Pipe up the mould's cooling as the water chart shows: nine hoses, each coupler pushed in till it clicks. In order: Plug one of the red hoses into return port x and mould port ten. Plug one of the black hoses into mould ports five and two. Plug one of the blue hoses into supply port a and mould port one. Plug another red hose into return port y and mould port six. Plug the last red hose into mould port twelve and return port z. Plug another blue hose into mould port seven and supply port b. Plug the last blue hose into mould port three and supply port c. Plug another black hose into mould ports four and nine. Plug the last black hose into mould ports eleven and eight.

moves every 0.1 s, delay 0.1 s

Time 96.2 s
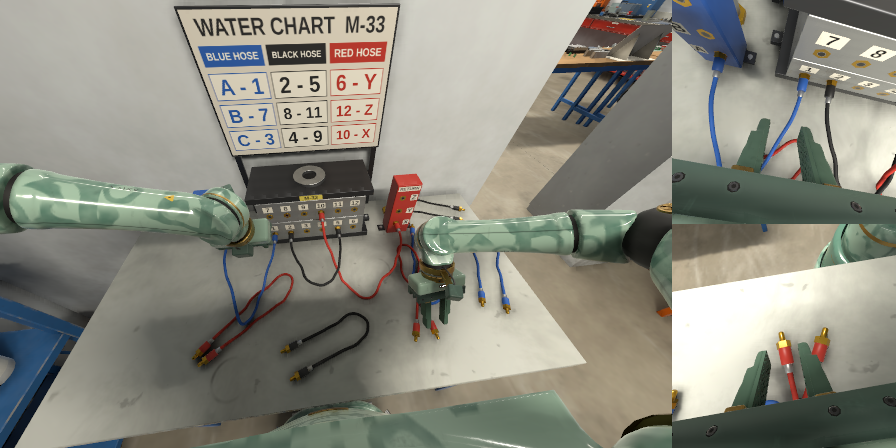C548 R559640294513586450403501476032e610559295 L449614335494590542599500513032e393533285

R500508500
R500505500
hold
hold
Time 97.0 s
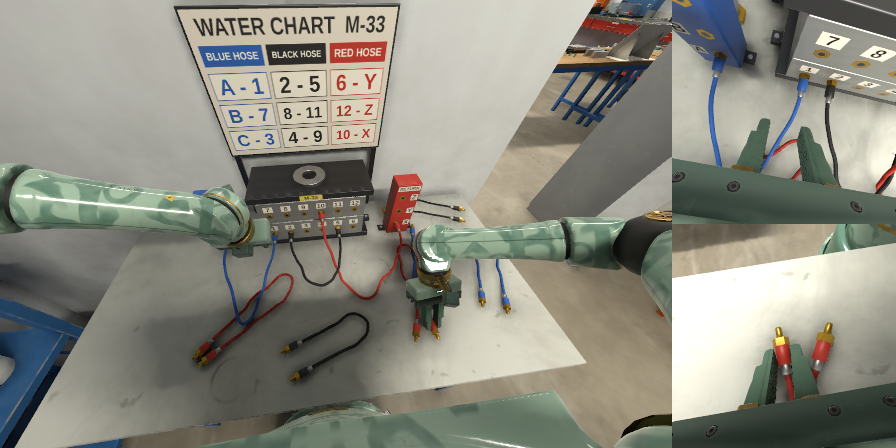C548 R559644294513587452403501475015e609561294 L449614335494590542599500513032e393533285

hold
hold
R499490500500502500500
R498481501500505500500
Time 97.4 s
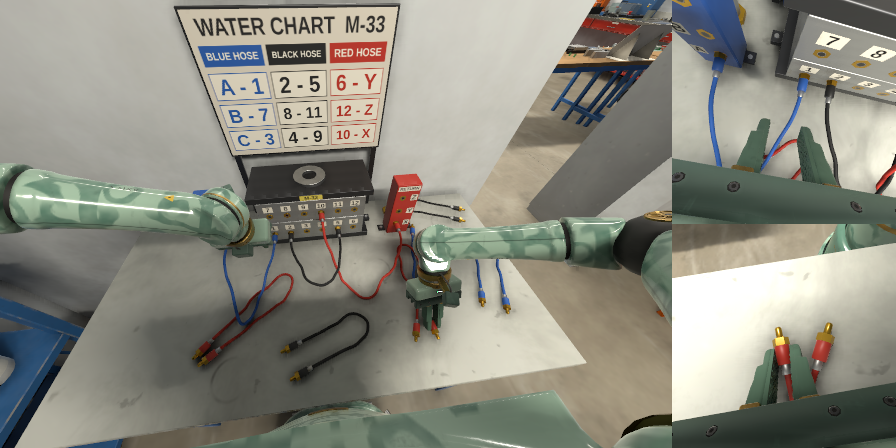C548 R559644294513587452403500475014e609561294 L449614335494590542599500513032e393533285

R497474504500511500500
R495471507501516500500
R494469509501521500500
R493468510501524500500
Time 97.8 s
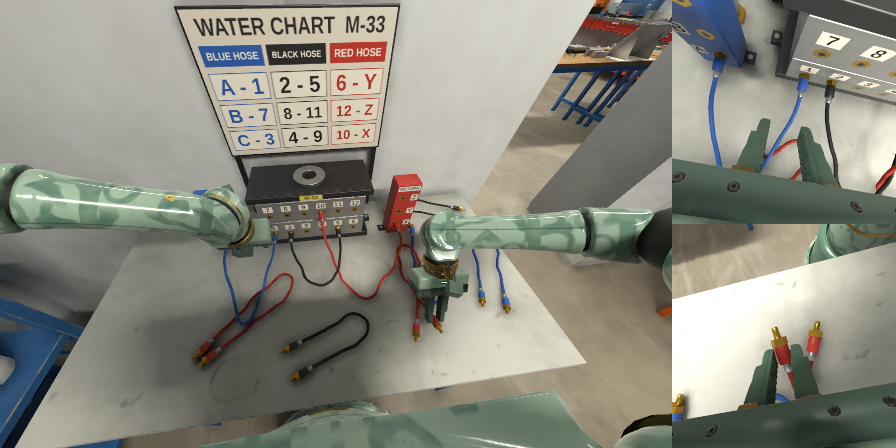C548 R558634296505587451401501490017e613556293 L449614335494590542599500513032e393533285

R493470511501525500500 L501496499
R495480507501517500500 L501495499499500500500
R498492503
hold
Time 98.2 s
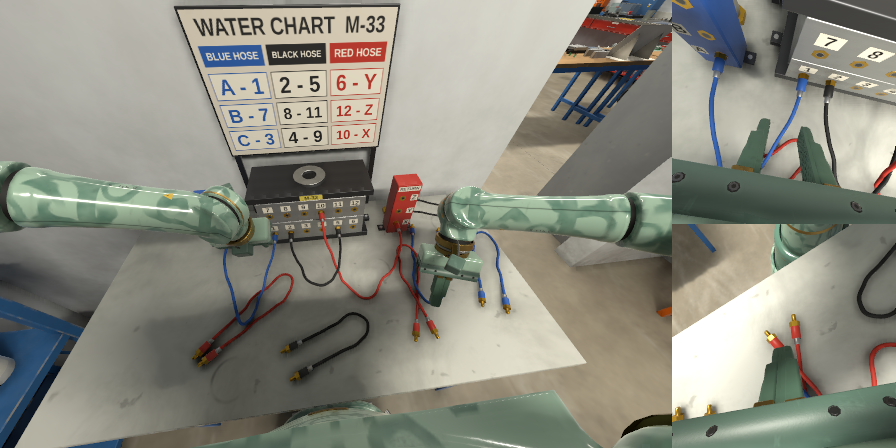C548 R555623300490588454402500521000e617550289 L449613335494591542599500513032e393532285

R500500500500500500522
R500502498500497500500
R501505496499493500500
R502509495497488501500
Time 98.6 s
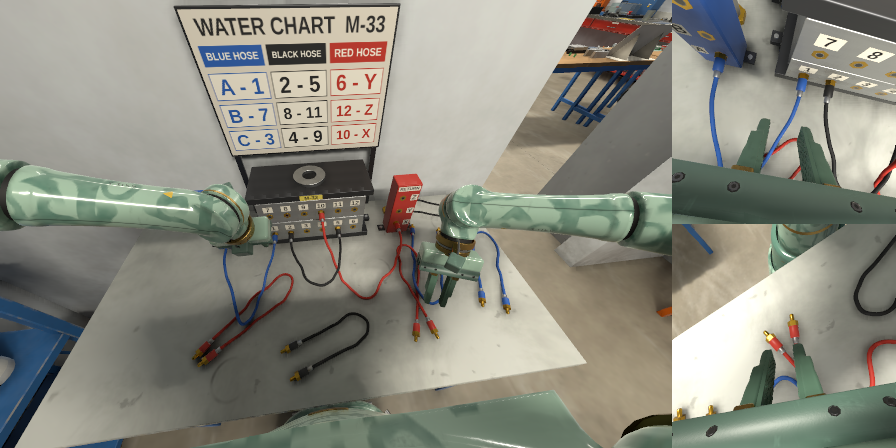C548 R555623300490588454402500521022e617550289 L449613335494591542599500513032e393532285

R502513494496484501500
R503515493495481500500
R504517493495479500500
R504515494496480500500
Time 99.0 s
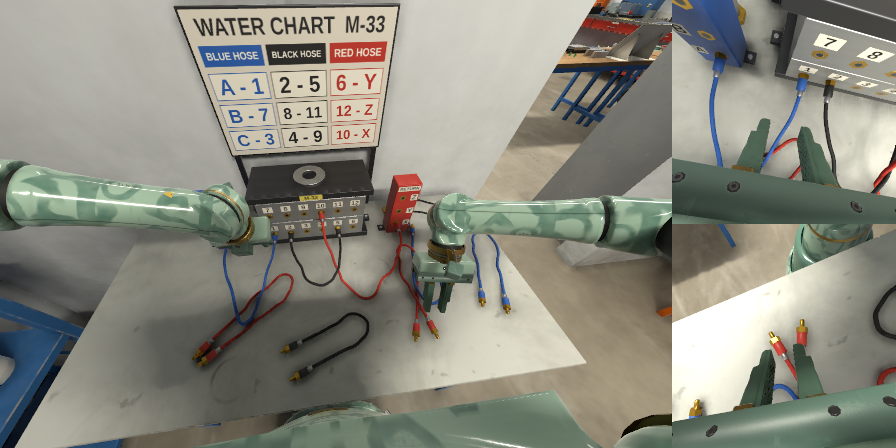C548 R556628298500585448400500500022e613553293 L449613335494591542599500513032e393532285

R503513494497483499500
R502510495498487499500
R501507496498490500500
R501504498499494500500
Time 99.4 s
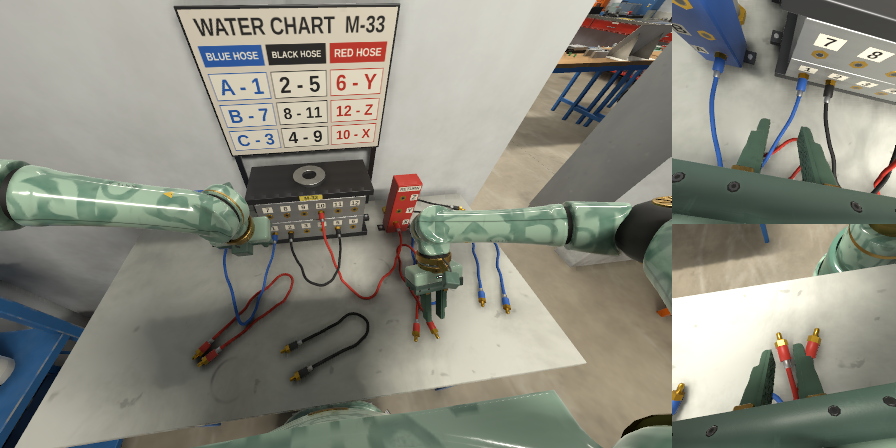C548 R557634296515582445403500475022e607557297 L449613335494591542599500513032e393532285

hold
hold
R501501499501500500504
R502506498504500501500
